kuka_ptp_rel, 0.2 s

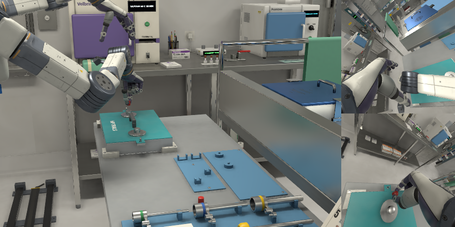R joints 50 5 -59 79 36 -67 14, 584 104 99, -1 0 -100, 72 69 -1, 3, tips 17 34 124, 17 58 125, 6 45 63, -10 43 56, -22 42 51. L joints 98 27 -80 112 65 -96 82, 520 31 358, 0 0 -100, -100 0 0, 96, tips 15 12 123, 21 -106 124, 4 -106 125, -13 -107 122, -28 -104 102. Torso joints 796. Base. Camera -17 -1381 526, 45 85 -29, 88 -47 -1

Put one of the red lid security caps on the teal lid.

R: PTP_REL {A1 0.80, A2 -2.79, A3 -1.88, A4 -3.95, A5 -0.16, A6 2.58, A7 0.09}
R: GRIP(0.0)
L: PTP_REL {A1 -0.05, A2 -0.18, A3 -0.11, A4 -0.04, A5 -0.12, A6 -0.01, A7 0.12}
SET_torso({t1 1.0})
